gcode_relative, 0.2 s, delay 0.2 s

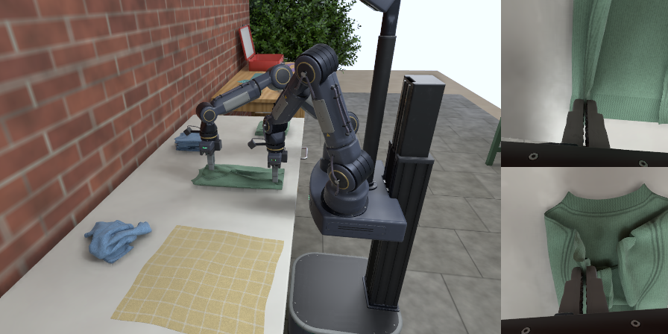R 569 24 868, 0 0 -100, -1 -100 0, 4. L 312 47 844, 0 0 -100, 4 -100 0, 2. Base. Camera 196 1135 1457, 17 -87 -46, -98 -18 -3

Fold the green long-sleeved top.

T1 G91 G1 X0.0 Y-9.8 Z-10.1 A0.0 B0.1 C-0.8 S2.2
T2 G91 G1 X0.0 Y-4.0 Z-6.4 A0.0 B0.0 C0.0 S0.0
